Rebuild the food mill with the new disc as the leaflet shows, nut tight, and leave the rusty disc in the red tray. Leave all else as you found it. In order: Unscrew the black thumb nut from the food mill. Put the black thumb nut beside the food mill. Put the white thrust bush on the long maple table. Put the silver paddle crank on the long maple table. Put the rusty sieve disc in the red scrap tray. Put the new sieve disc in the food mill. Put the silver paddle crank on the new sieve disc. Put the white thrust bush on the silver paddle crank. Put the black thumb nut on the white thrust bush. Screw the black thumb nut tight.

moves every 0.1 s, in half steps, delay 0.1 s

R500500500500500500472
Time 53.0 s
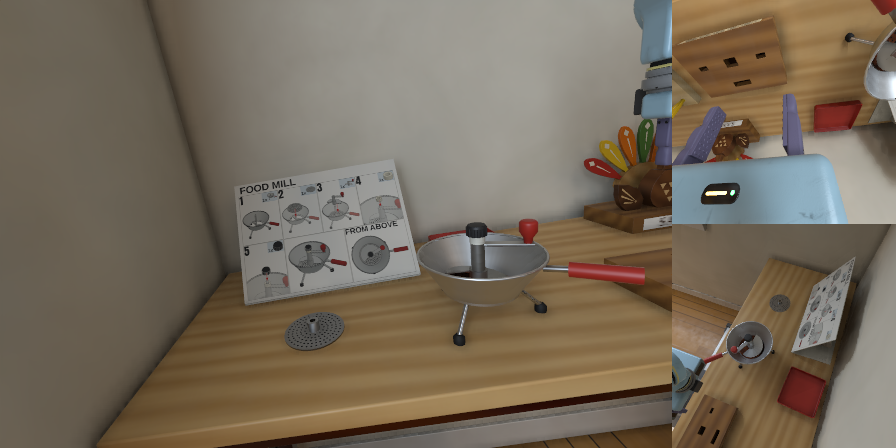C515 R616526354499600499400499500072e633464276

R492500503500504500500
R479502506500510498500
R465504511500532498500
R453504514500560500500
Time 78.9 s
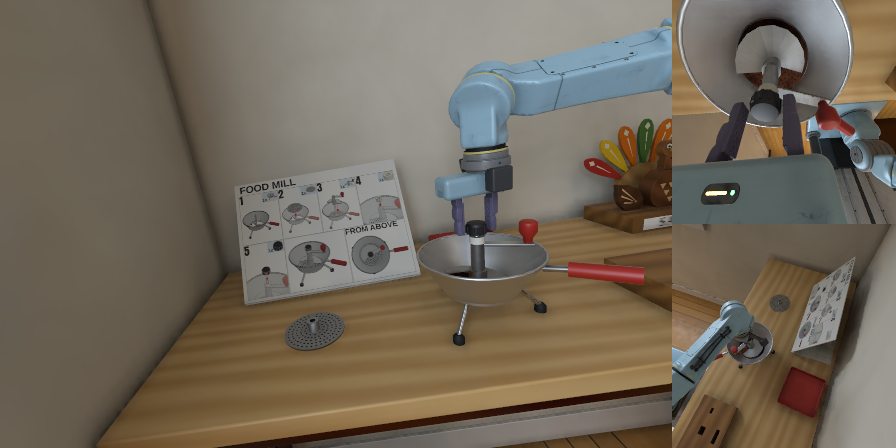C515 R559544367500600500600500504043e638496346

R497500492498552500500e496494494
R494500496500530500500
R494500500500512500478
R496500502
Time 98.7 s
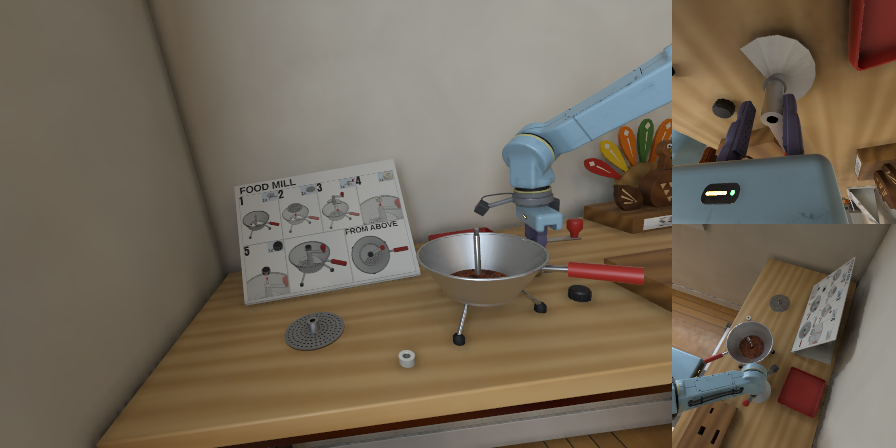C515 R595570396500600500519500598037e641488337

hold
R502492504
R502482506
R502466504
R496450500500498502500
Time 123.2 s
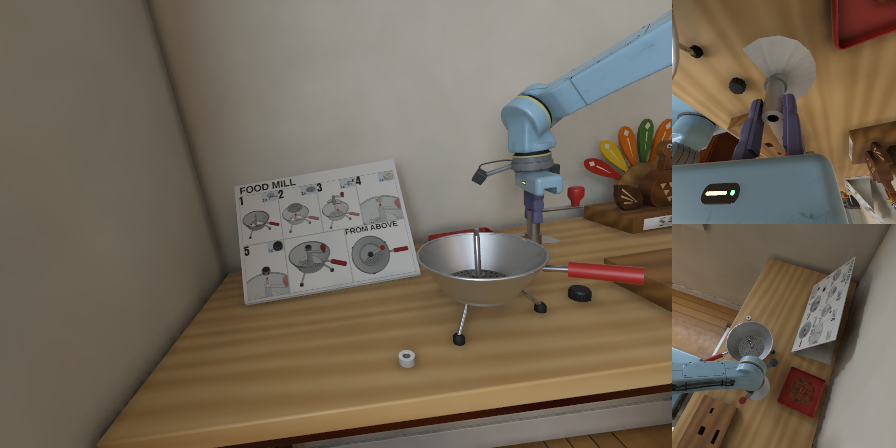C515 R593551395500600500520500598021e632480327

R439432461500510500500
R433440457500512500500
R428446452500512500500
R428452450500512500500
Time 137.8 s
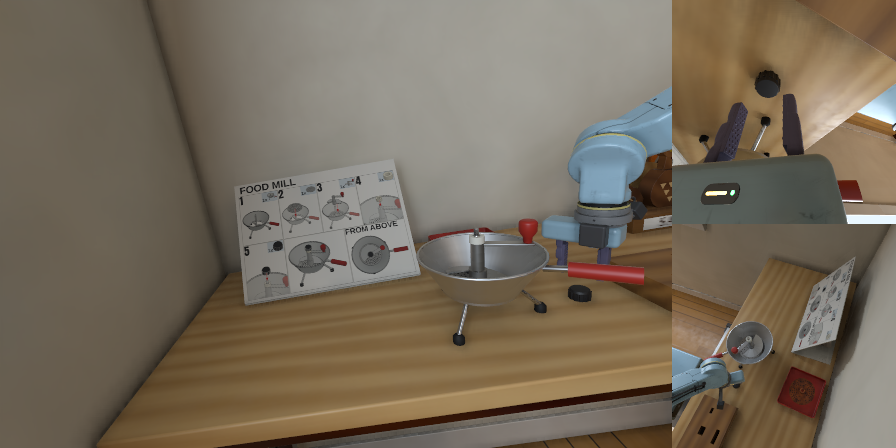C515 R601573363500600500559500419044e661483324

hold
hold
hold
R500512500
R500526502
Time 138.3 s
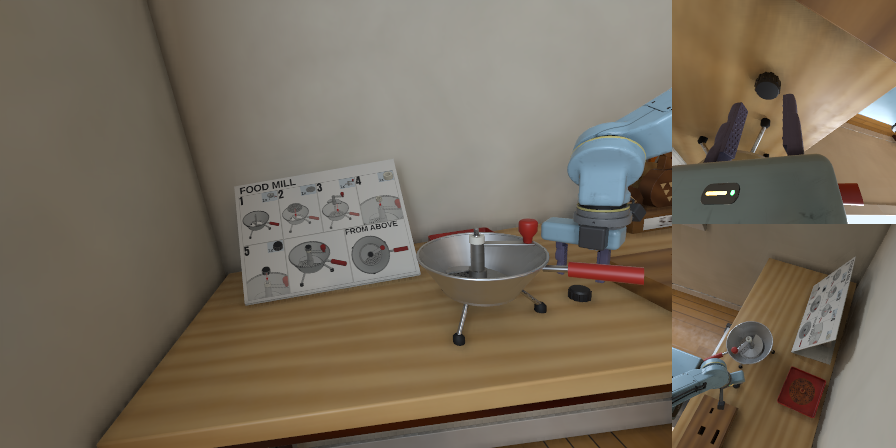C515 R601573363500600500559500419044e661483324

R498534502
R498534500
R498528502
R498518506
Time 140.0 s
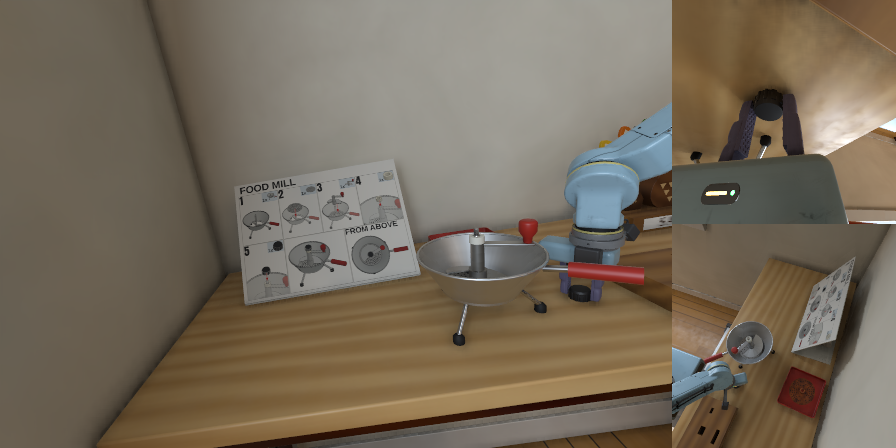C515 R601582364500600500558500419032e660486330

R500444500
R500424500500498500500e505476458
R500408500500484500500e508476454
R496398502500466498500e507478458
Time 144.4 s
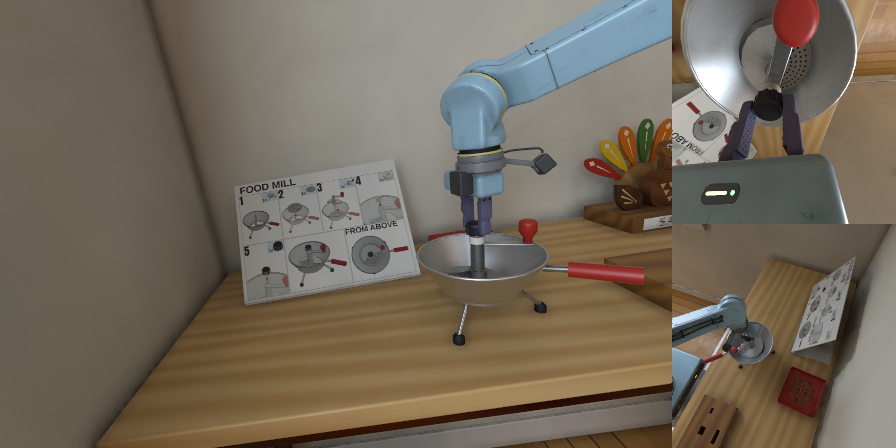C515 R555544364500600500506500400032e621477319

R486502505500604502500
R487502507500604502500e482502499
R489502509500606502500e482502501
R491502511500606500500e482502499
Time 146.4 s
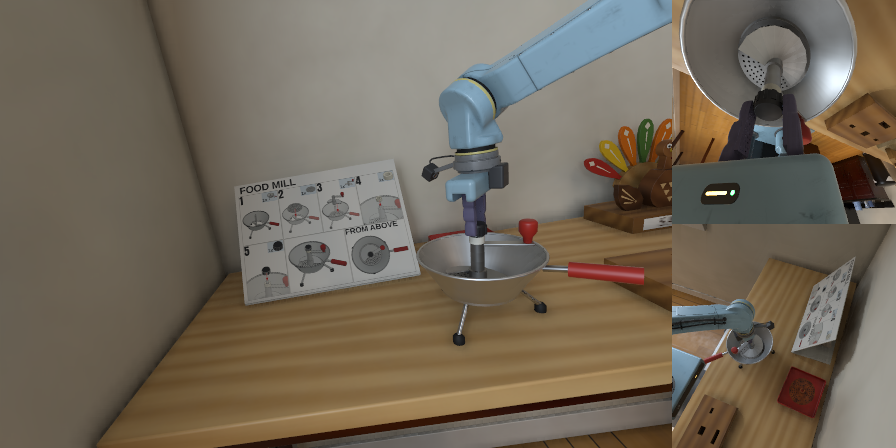C515 R557544370500600499573501568032e606475309

R500502496502514498500
R500502498
hold
R500502498502500498510
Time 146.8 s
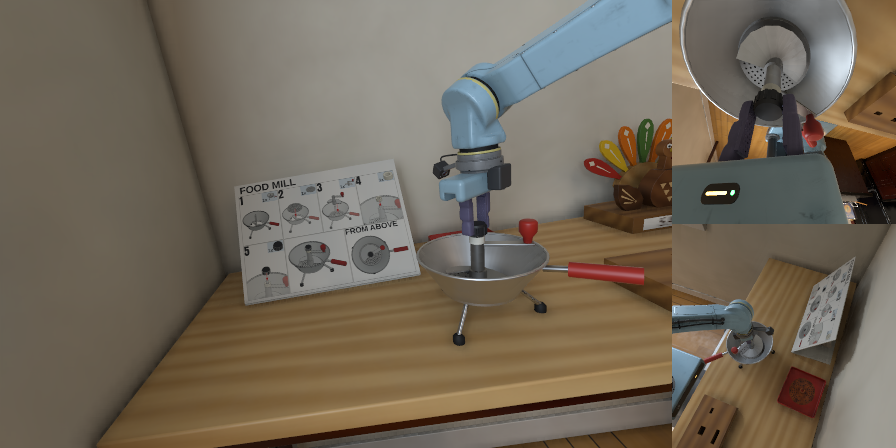C515 R558544370500600499584501555032e606475308

hold
hold
R498502498
R498502498500496500500
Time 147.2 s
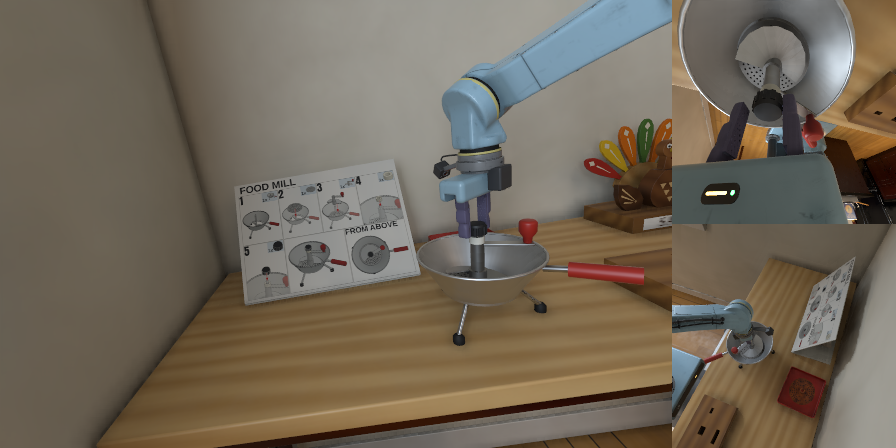C515 R558545370500600500584500554042e606475308

R498500502500480500500
R499498508500458500500
R495498512500430500500
R491498511498408498500
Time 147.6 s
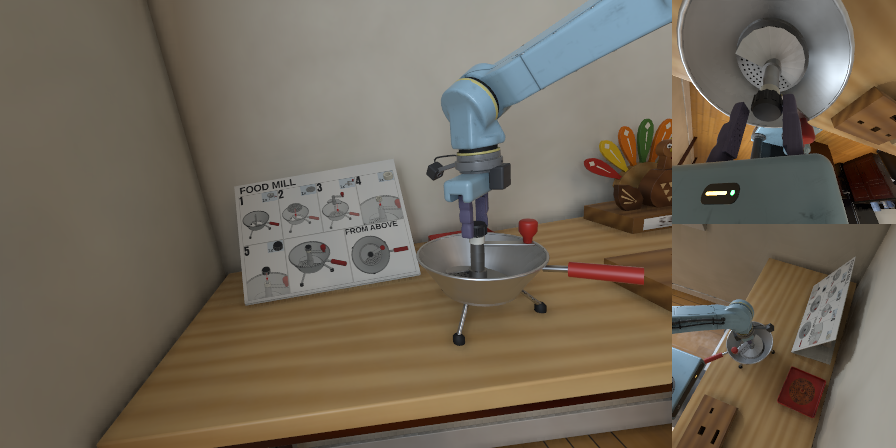C515 R558545371500600500570500572042e606475308

R485500509498398498500
R483502507500392498500
R482500503500392500500
R480500496498394500500
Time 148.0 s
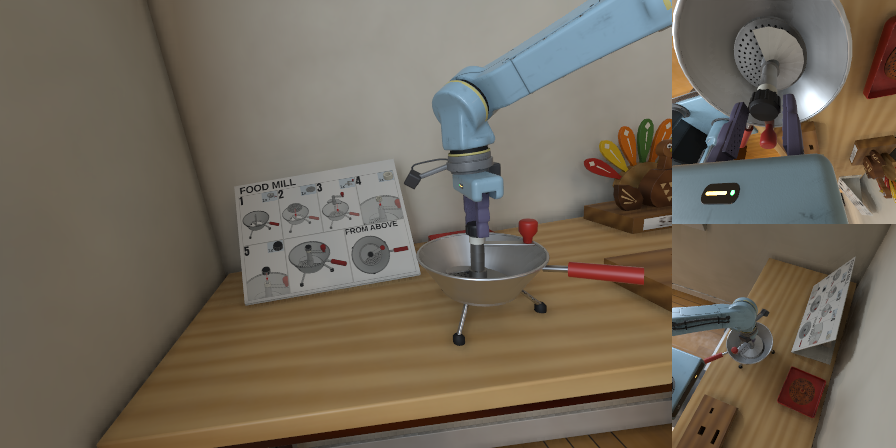C515 R554544373500600500499500600042e607477313

R482500495500390498500
R483500491500392498500
R487500487500392500500e513504513
R489500485500392500500e515502513
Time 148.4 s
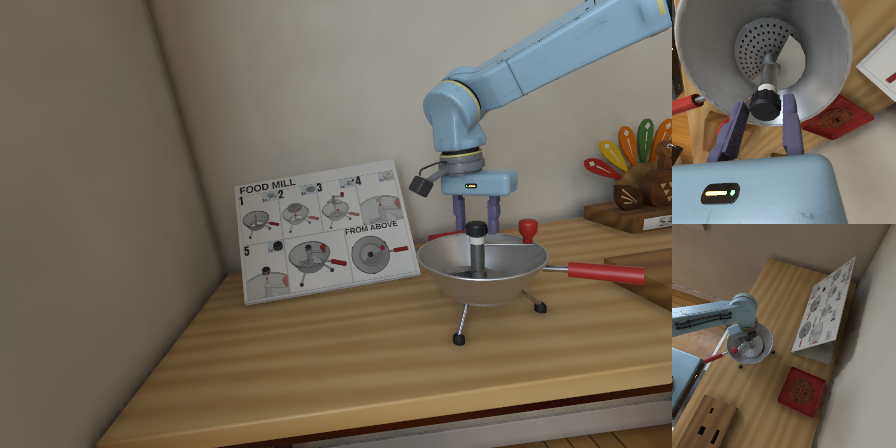C515 R550544371500600500426500567042e608478316

R493500483500392498500
R495500482500390498500
R500500480500390498500
R504500480500392500500
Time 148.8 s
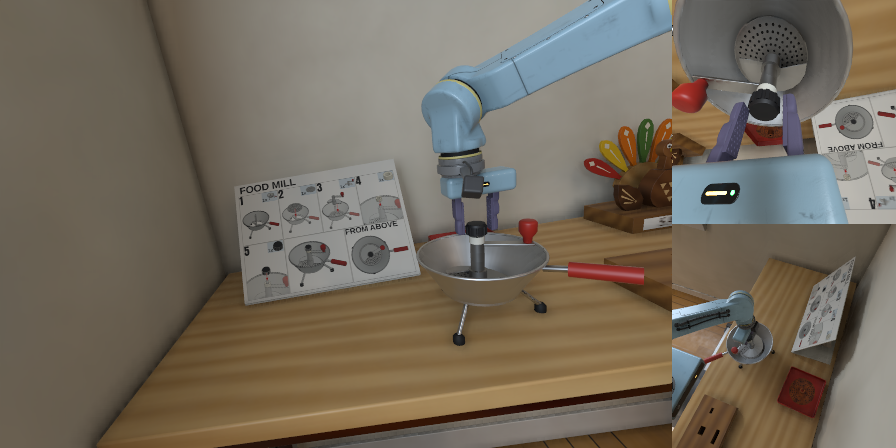C515 R549544367500600500400500491042e611478317

R507500483500394500500
R511500487500396498500
R513498489500396498500
R515500491500398498500e527500508
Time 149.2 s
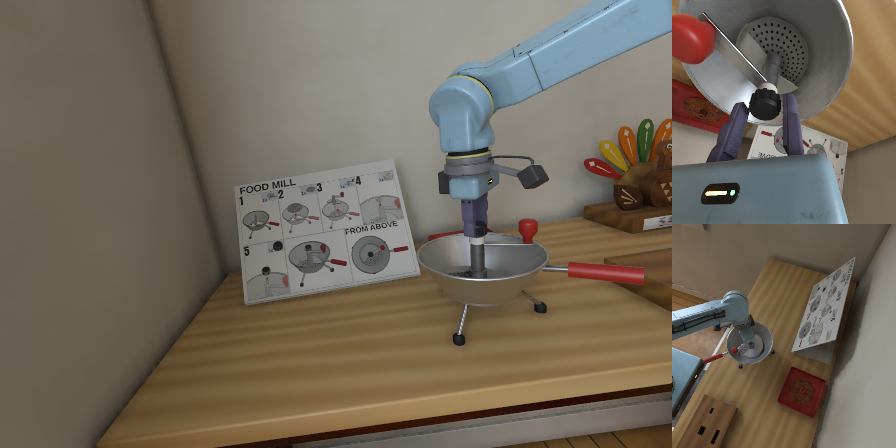C515 R551544364500600500438500421042e615477317

R517500493500398500500
R518500497500398500500
R518500501500396498500
R518500505500396498500
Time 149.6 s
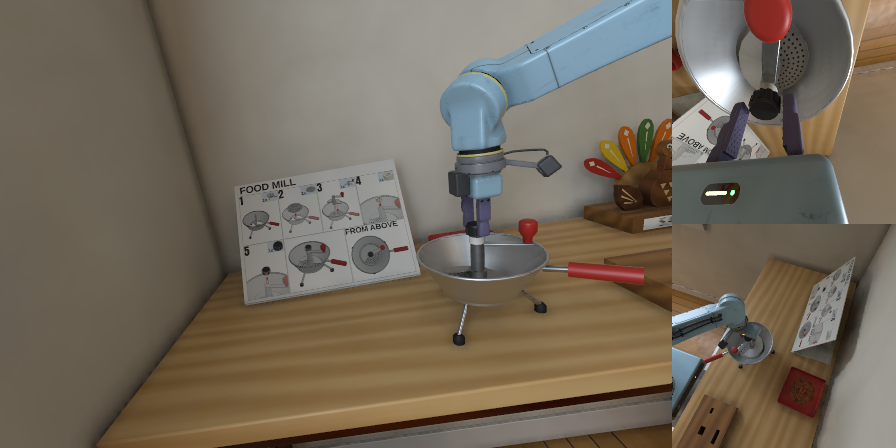C515 R555544363500600500511500401042e621477319

R517500507500398500500
R515500509500398500500
R513500513500400498500e524514528
R509500517500398498500
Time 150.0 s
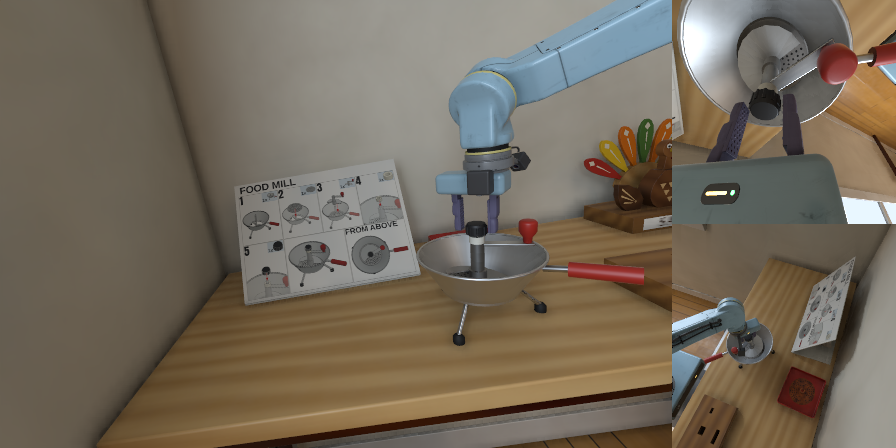C515 R558544364500600500578500437042e626478322

R507500517498398500500
R503502516498398500500e530538557
R501502518500398500500e538558579
R499502518500416500500e523546560
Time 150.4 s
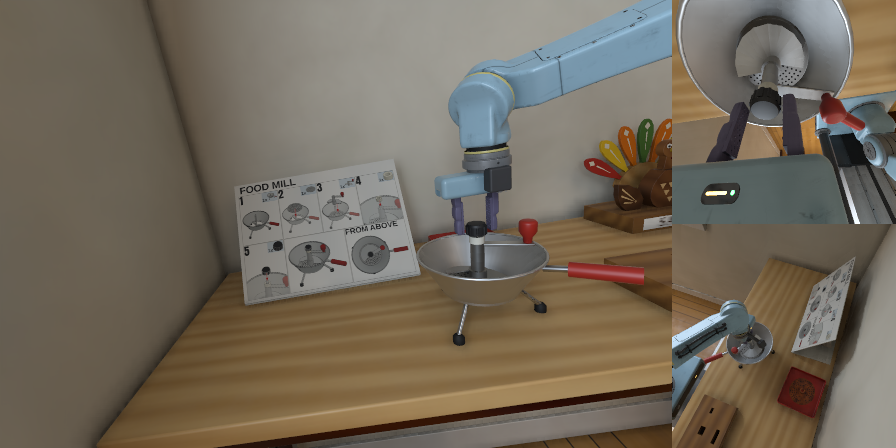C515 R559544368500600500599500511042e631483331

R493500508500440500500e504524530
R492500501500468500500
R494500500500490500478
hold
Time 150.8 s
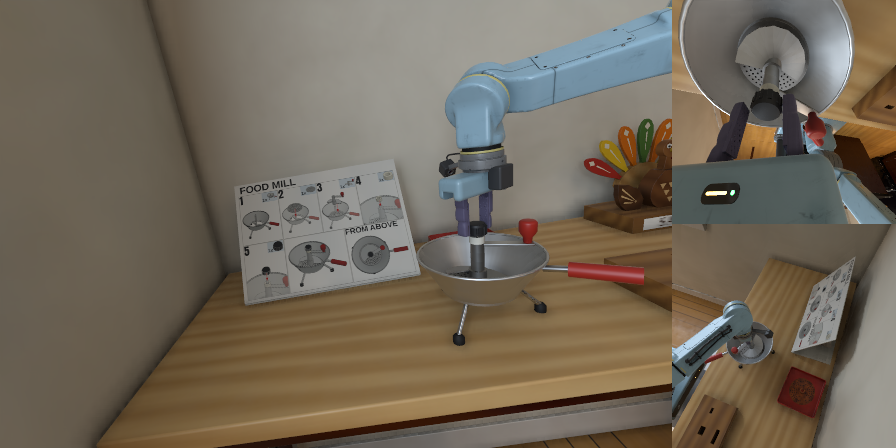C515 R558544370500600500588500547042e634490340

hold
hold
hold
hold
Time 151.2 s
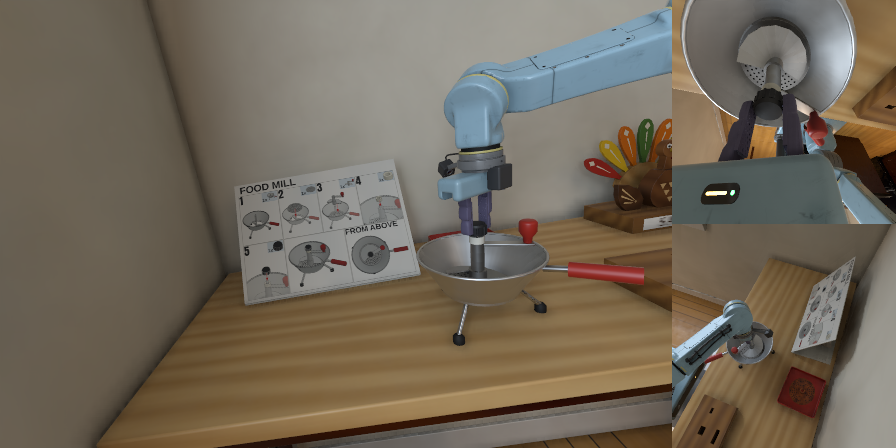C515 R558544369500600500588500547032e634490339

R500500500500504500500
R502502498500524500500
R502504494500548500500
R501504490500572500500e481464456
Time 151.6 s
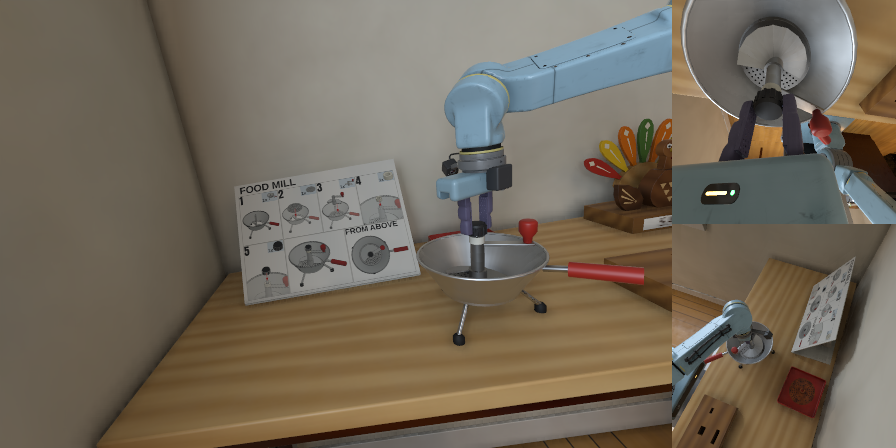C515 R558544369500600500593500535031e634490339

R501504488500592500500e474456444
R499504488500600500500e479470458
R497504488500600500500
R493504489500600500500
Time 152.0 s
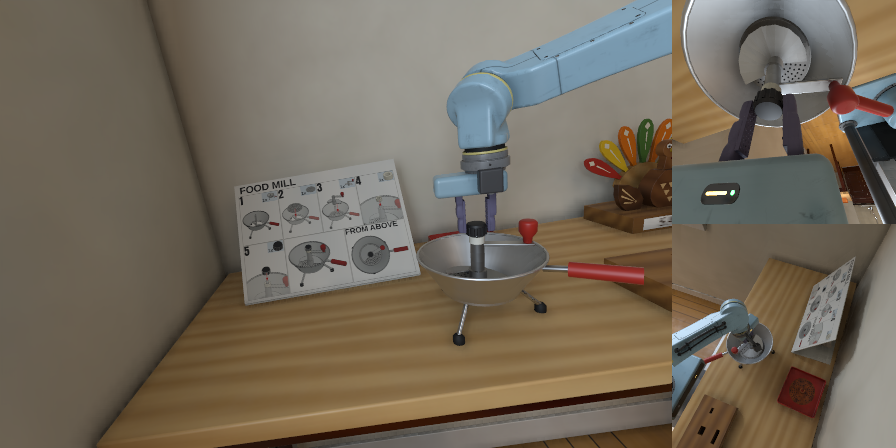C515 R558544366500600500595500468031e630482330

R491504489500602502500
R489504491500602502500
R486504495500602502500
R486504497500602502500
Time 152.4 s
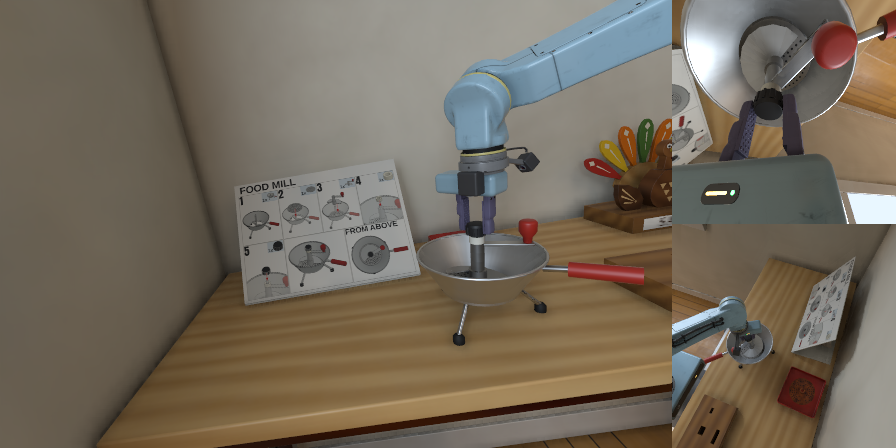C515 R556544364500600500546500411031e625479324

R486504499500602502500e481498490
R486504501500600502500e481500492
R486504505500606502500e479498492
R485504507500608500500e476498494
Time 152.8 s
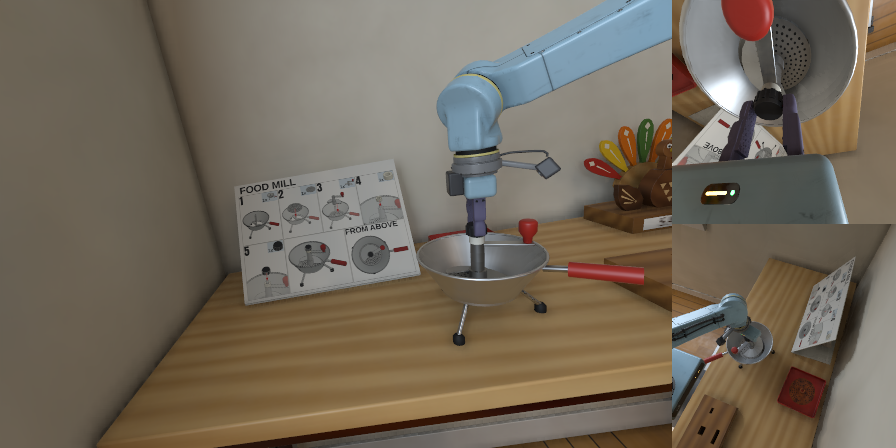C515 R553544364500600500470500404031e621478321

R489504509500606500500e476500494
R489504511500606502500e478502494
R493504513500606502500e480502494
R495504514500608500500e482502495
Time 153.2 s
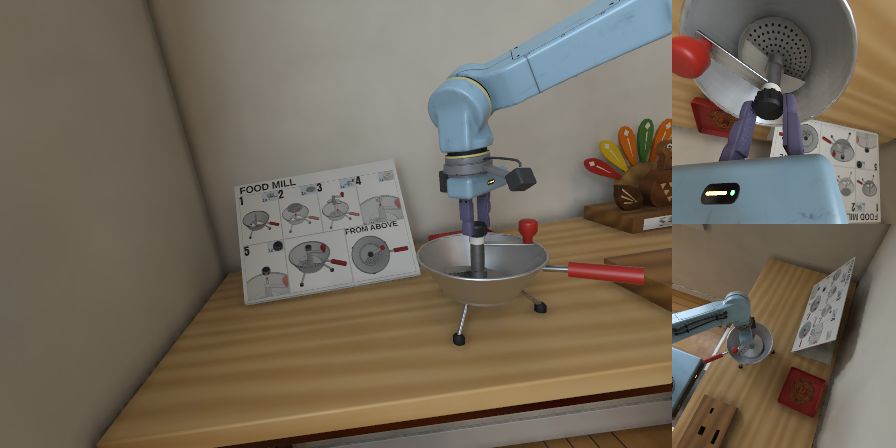C515 R551544366500600500411500455031e616478319

R499504514500608500500
R501504514502606502500
R505504514502608502500
R507504513500608502500
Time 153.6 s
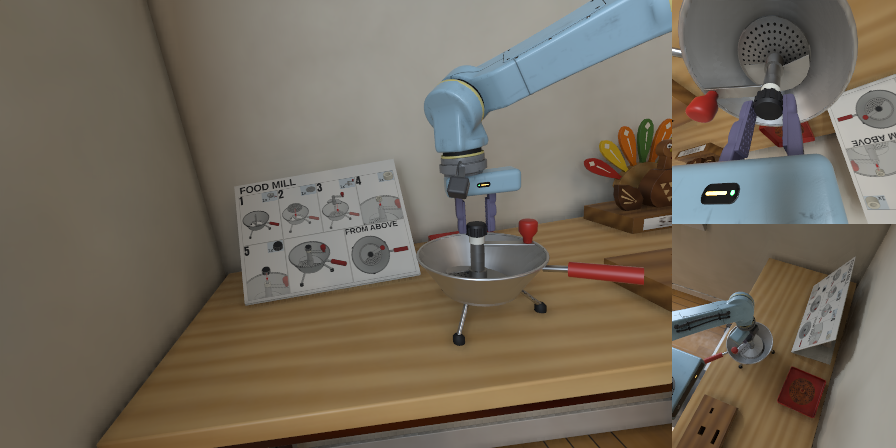C515 R551544369500600500405500533031e612478318

R509504511500608502500
R511504509502606502500
R513504507502606502500
R514504503502608502500
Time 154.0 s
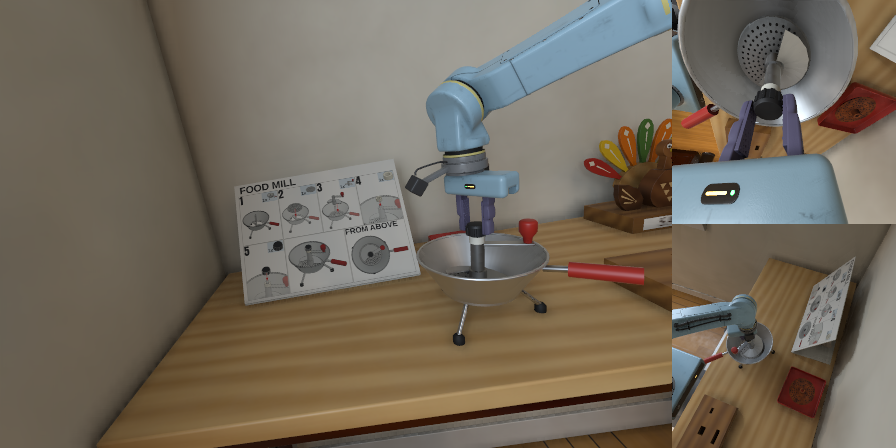C515 R553544371501600500459501591031e609478316

R514504501502606502500
R514504497502608502500e501492484
R514506495502604500500e503492484
R513504493502602500500
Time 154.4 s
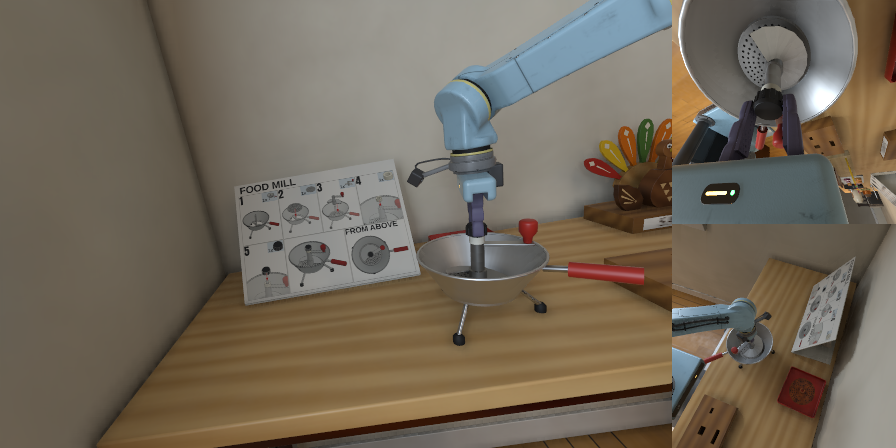C515 R556545371500600499538501592031e608477313

R511504491502598500500
R507504491502584500500
R505504492502562498500
R502504494502534498500
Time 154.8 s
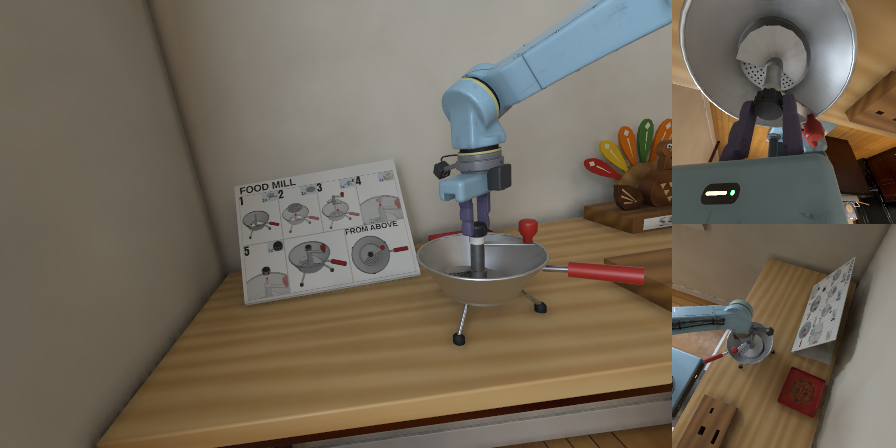C515 R558545370500600499587501549031e607475309

hold
hold
R500504500502500498511
hold
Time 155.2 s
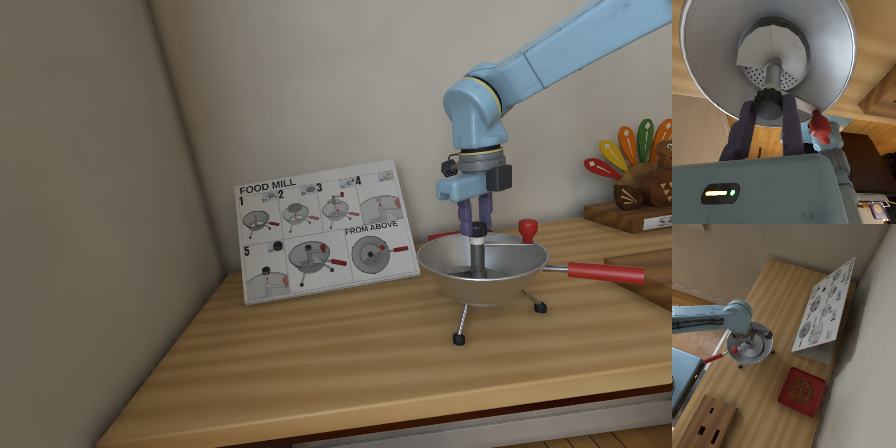C515 R558545369500600500592501540032e607475308

hold
hold
R500500500500496500500
R500498504500476500500
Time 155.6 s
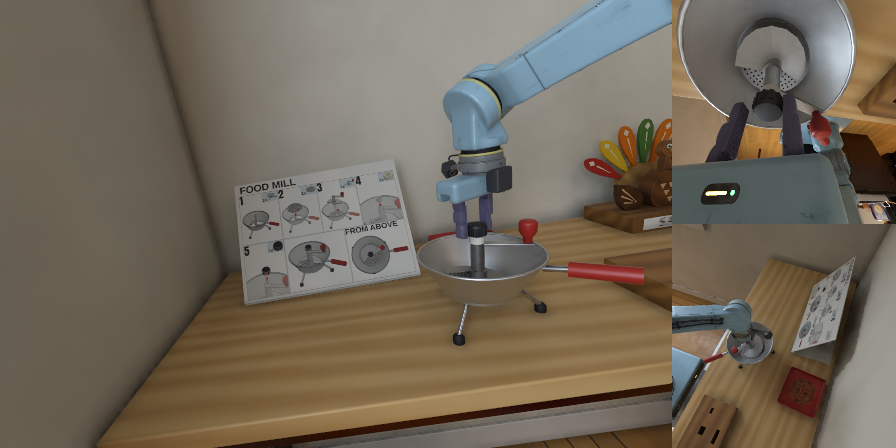C515 R558545369500600500591500540042e607475308

R501496510500452500500
R497498514498426500500
R491500513498408498500
R487500511500398498500
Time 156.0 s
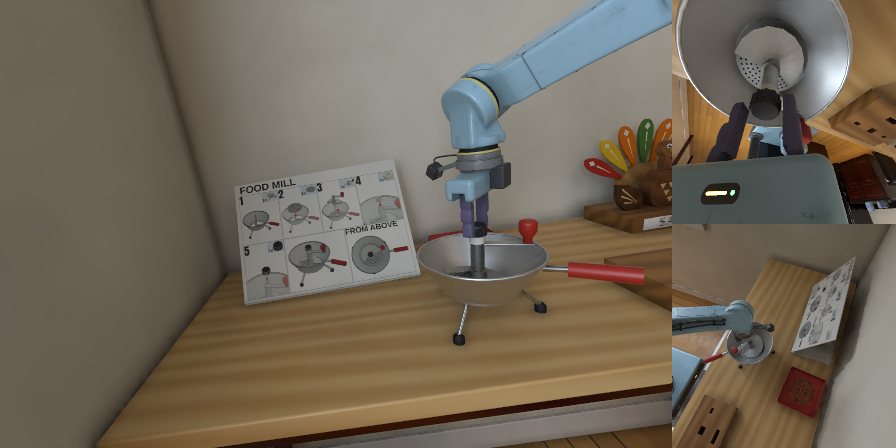C515 R558545371500600500566500575042e608475310

R483500507500398500500
R482502505498396500500
R482502501500394498500
R482500497500392498500e509508519
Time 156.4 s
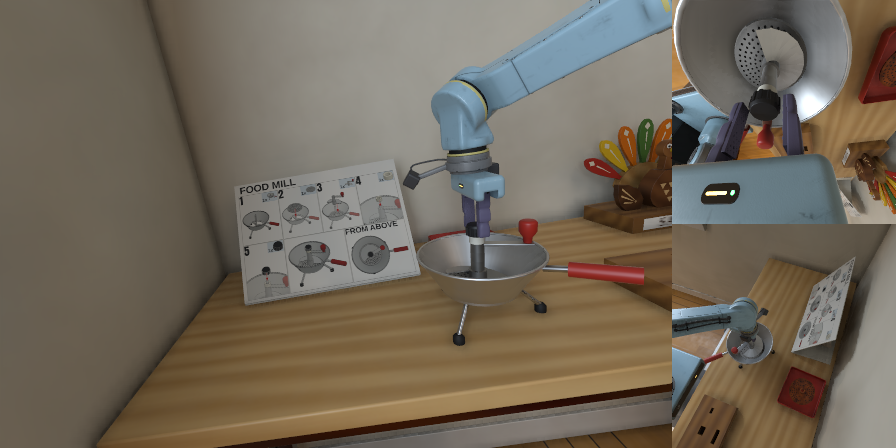C515 R554545373500600500492500600042e608477314

R483500493500392498500e511508519
R485500491500390500500
R487500485498390500500
R491500483500390498500
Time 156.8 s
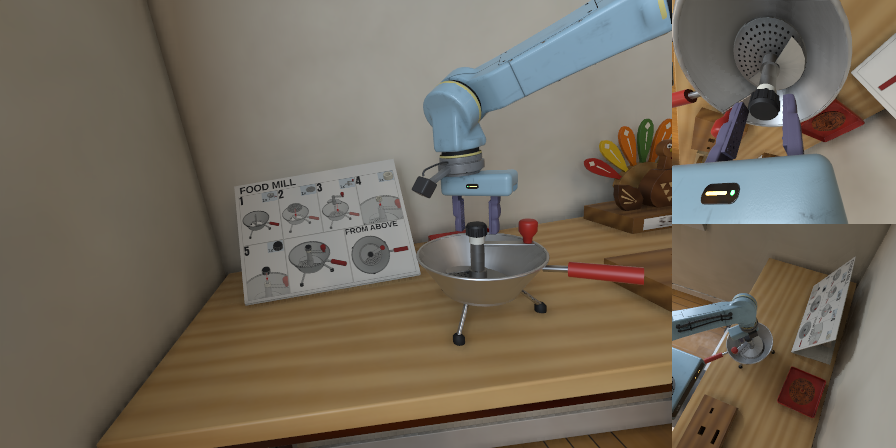C515 R550544371500600500421500561042e610479318

R493502481500388498500
R498500480500390498500
R501500482500392498500
R505500482500394500500
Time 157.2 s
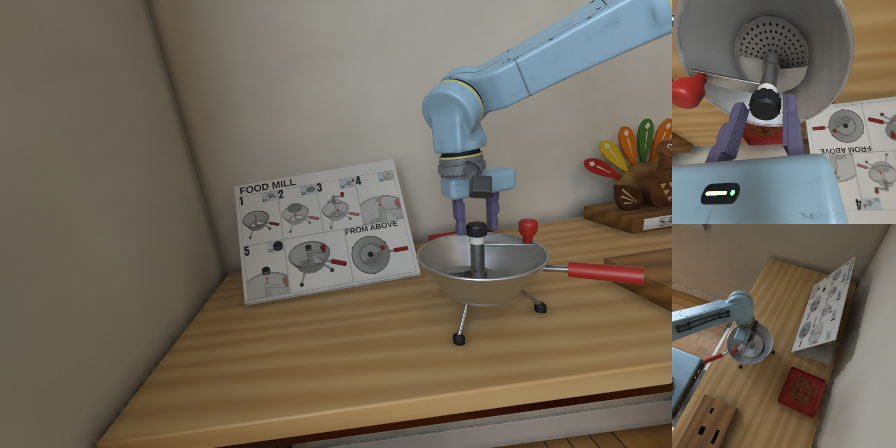C515 R550545367500600500402500482042e612478319

R509500485500394500500e525498508
R513500487500394498500
R515500489500394498500
R515500491500394500500
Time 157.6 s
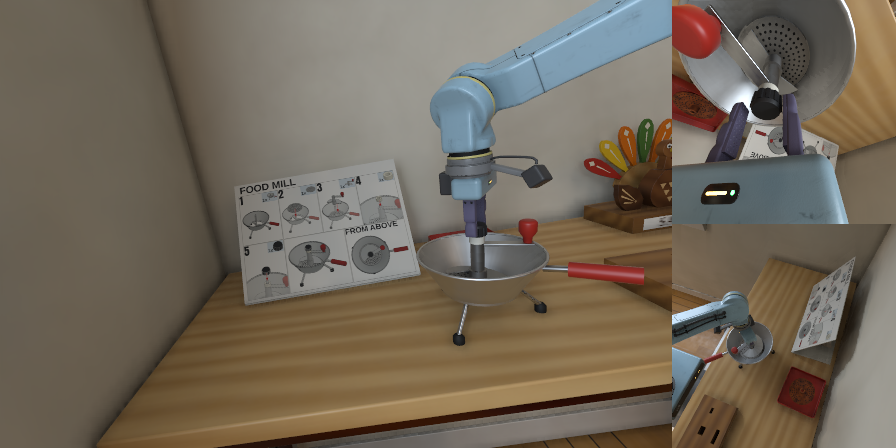C515 R552545364500600500445500416042e618478320

R518500497500398500500
R518500499500398498500
R516498501500398498500e527506518
R516500505500400500500
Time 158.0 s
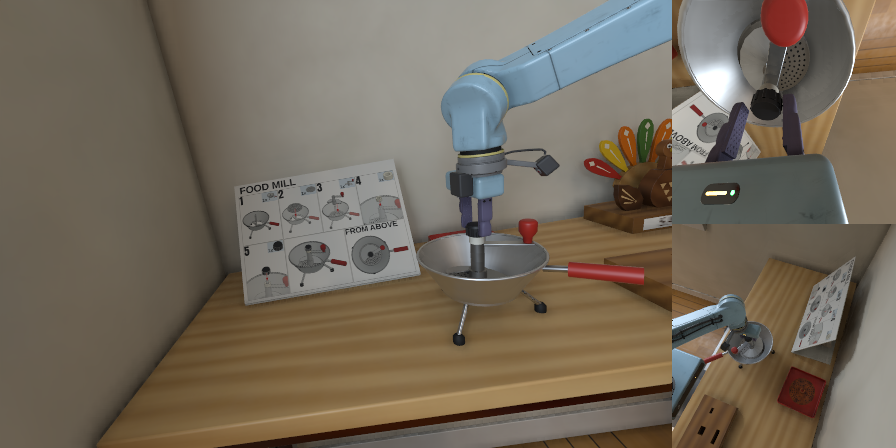C515 R555545363500600501521500402042e623478321

R517502509500400500500
R513500511500398500500
R511500515500400498500
R509500517500400498500
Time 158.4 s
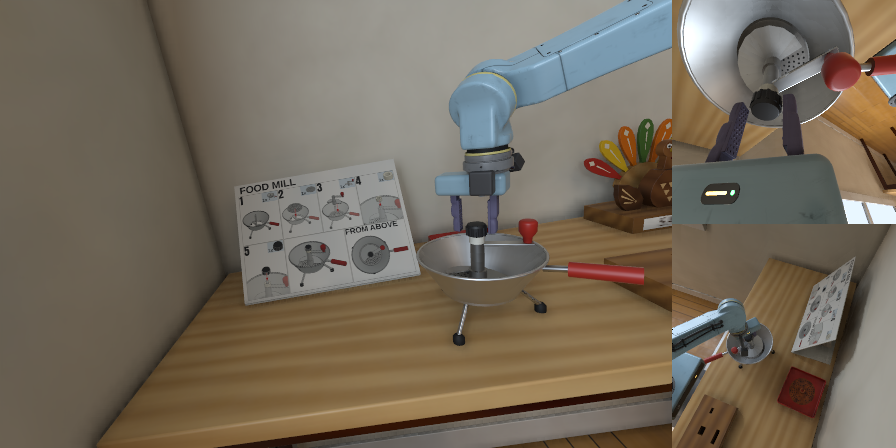C515 R558545365500600500584500445042e628480325

R505500516500400500500e519524536
R501502518498398500500e529544560
R499502516500406498500e530560577
R497502514500424500500e518548556
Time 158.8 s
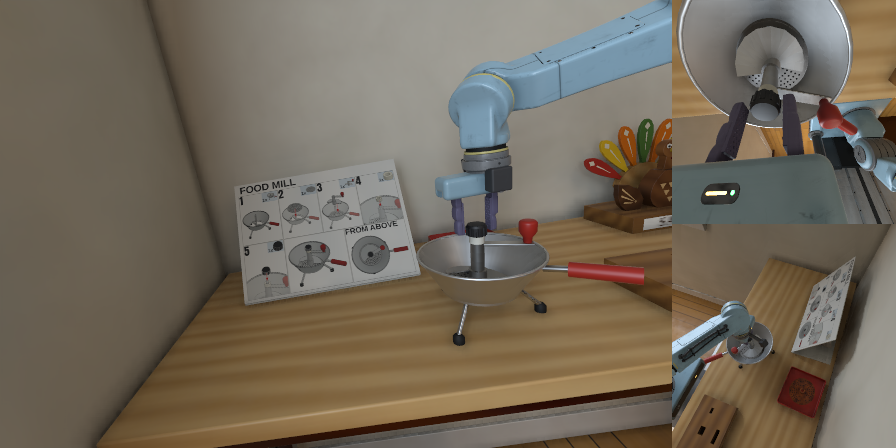C515 R559545369500600500598500518042e633486334

R495500508500450500500e502522524
R492500501500476500500
R494500498500494500478
R498500498
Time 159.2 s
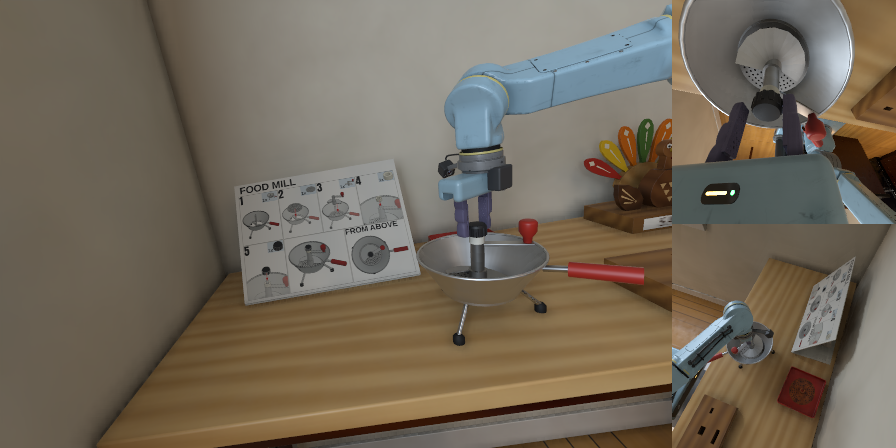C515 R558545370500600500588500548042e635492342

hold
hold
hold
hold
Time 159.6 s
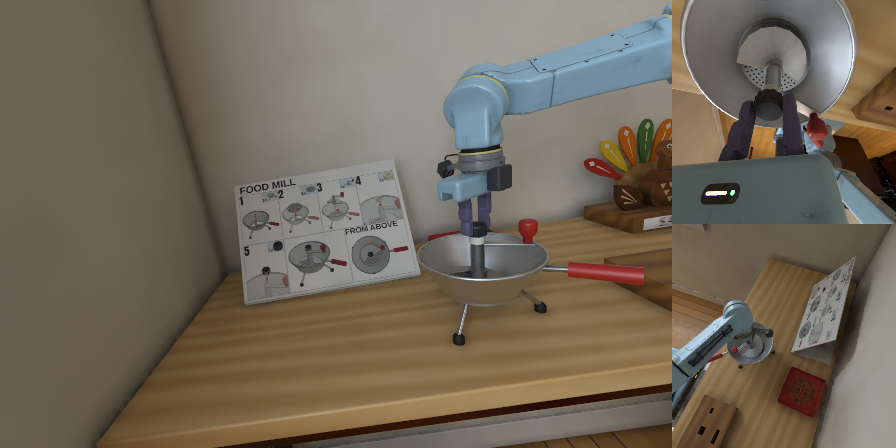C515 R558545370500600500588500548032e634492342

R502500500500508500500
R502502496500530500500
R503504492500556500500e495482482
R501504490498578500500e480456448
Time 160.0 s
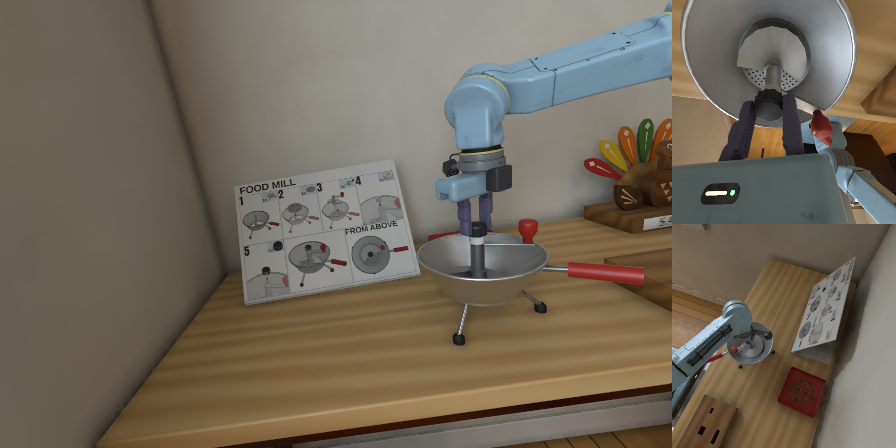C515 R558545369500600500594500533031e634491341

R501504488500594500500e469446431
R497504486500602500500e474462446
R495504488500602500500
R493502489500604500500
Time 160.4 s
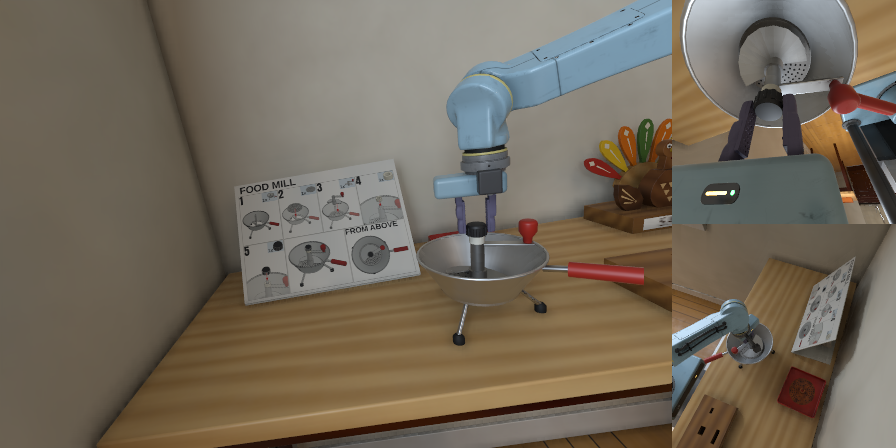C515 R558545366500600500593500464031e630483330

R491502491500602502500
R489502493500602502500
R486502495500604502500
R484502499502600502500
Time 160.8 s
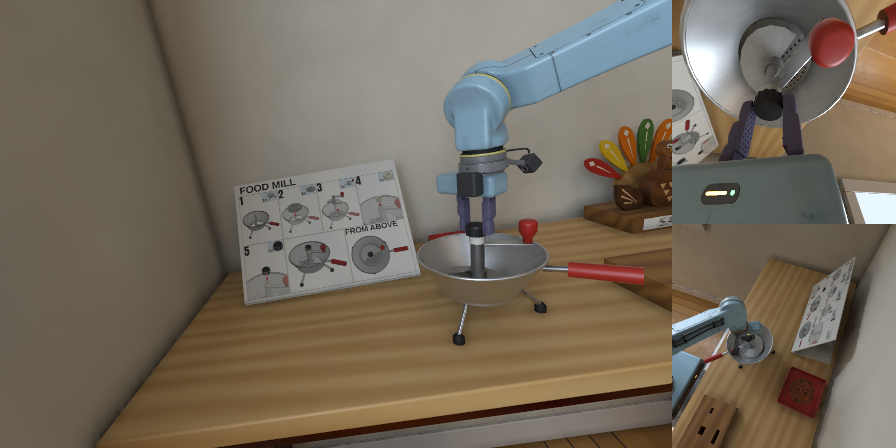C515 R556545364500600500541499409031e625479324

R484504501502602502500e479496490
R484504503502602502500e480498494
R485504507502602502500
R485504509502604502500
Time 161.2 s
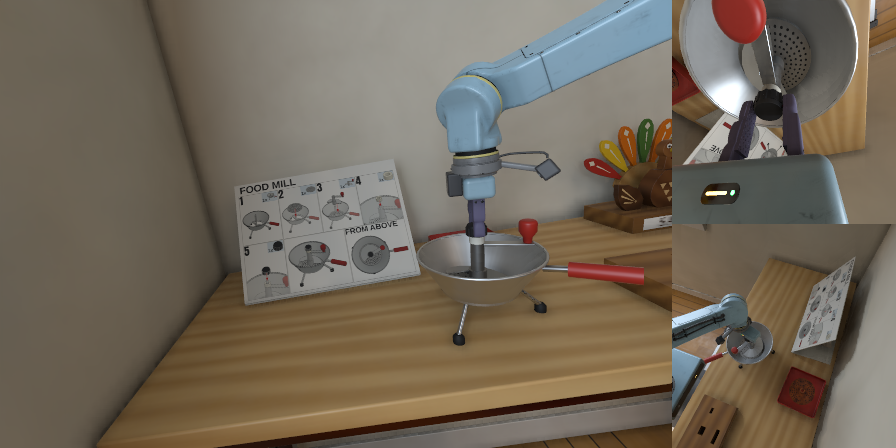C515 R553545364500600500466500406031e621478321

R487504513502606500500
R489504515500608500500
R493504515502606502500
R495504518502606500500
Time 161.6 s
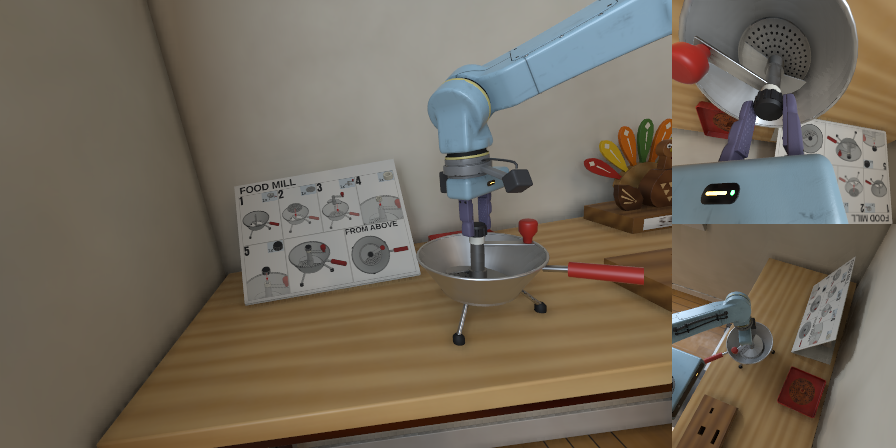C515 R551545366500600500408500460031e615478319

R499504518500606500500
R503504516502606502500
R505504516502604500500e492502497
R509504515500604502500
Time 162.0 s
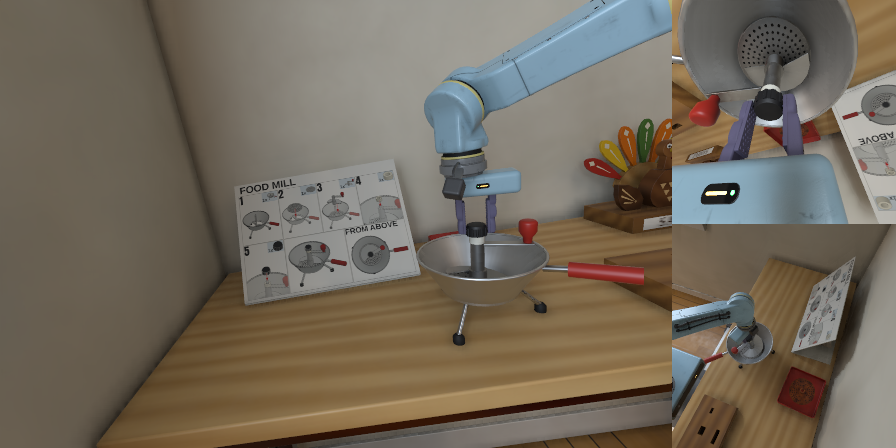C515 R551545369500600500408500538031e611478317

R511504513500606502500
R513504509502606502500
R513504507502608502500
R516504503502608502500
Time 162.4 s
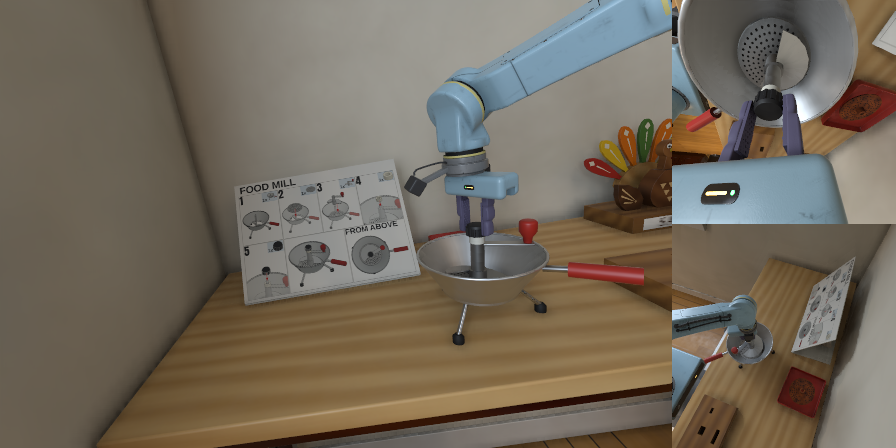C515 R553545371500600500463500593031e609478316

R516504501502606500500
R516504497502606500500
R514504495502604500500
R513504491502606500500
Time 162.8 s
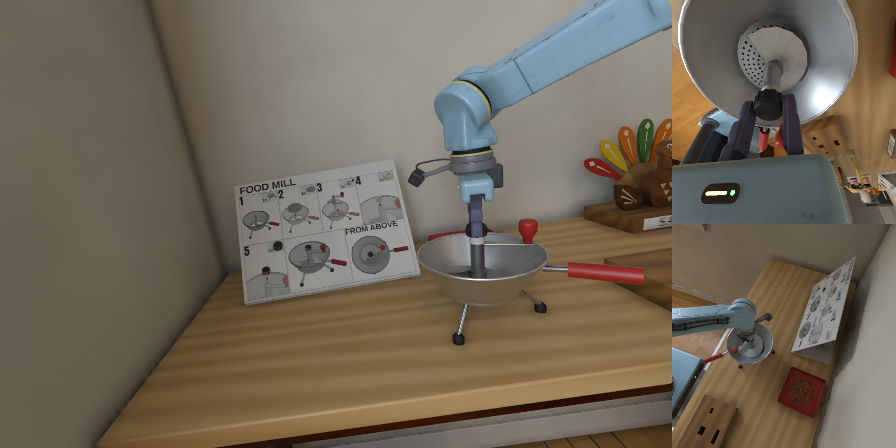C515 R556545371500600499543501590031e608477313

R511504491502596500500
R507502491502578500500
R505502492502550498500
R502502496502524498500
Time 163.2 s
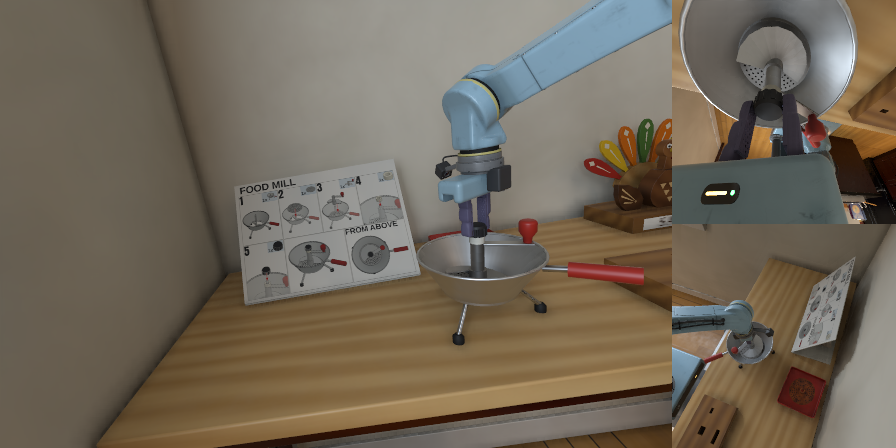C515 R558545370499600500588501547031e607475308

hold
hold
R500502498500502500511
hold
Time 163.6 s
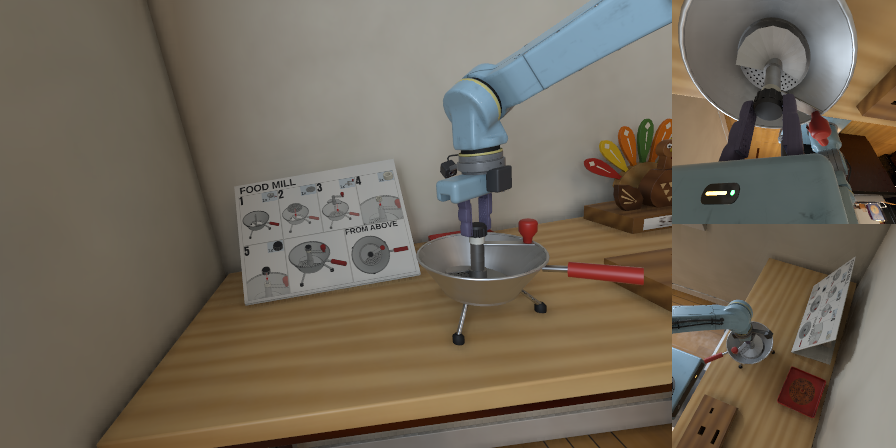C515 R558545370500600500591500542031e607475307

hold
R498502500
R498502500500498498500
R500500504500482498500
